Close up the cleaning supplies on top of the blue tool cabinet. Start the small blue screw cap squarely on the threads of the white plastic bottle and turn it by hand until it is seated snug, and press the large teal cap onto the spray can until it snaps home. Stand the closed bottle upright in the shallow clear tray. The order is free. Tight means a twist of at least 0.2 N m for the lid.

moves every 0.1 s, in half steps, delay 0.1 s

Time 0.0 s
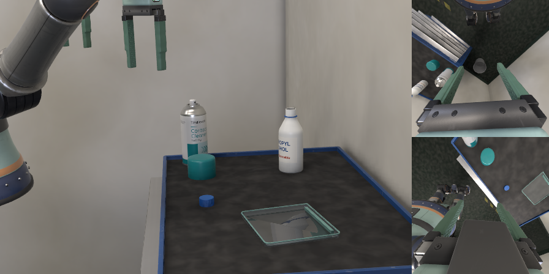C514 R470538557500600499575499434080e448498492 L421531618500600500426500567080e354484640

hold
R508516506502502497500
R519540517506504495500
R530562526512506491500
R540578531514508488500
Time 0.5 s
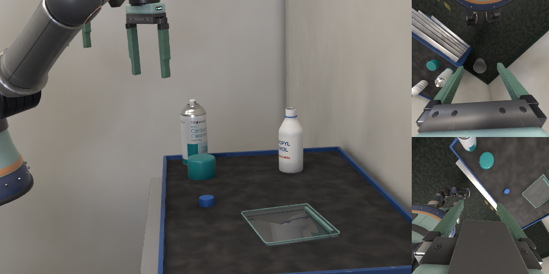C514 R473544559503600503574500432080e449500492 L421531618500600500426500567080e354484640

R544584534515508487500
R545588537514508485500
R543588536514508485500
R542588535514510485500
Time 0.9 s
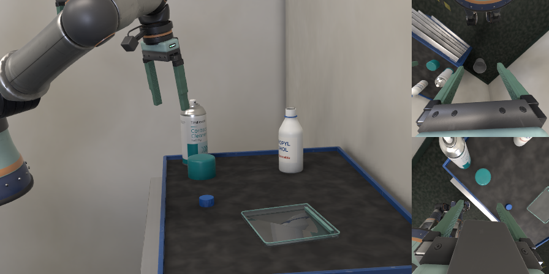C514 R483563567514598513569499428080e455508491 L421531618500600500426500567080e354484640

R542586535514510485500
R538584532514508485500
R532574524510506490500
R522556517
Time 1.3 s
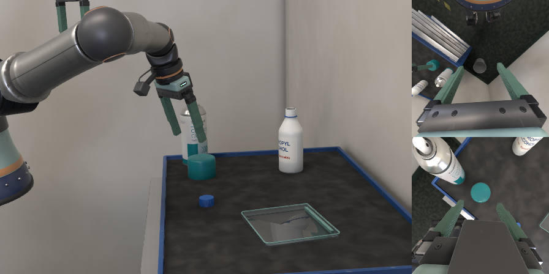C514 R491582574525595521564500423080e460515492 L421531618500600500426500567080e354484640

R513536510501500498500
hold
R502502501
hold
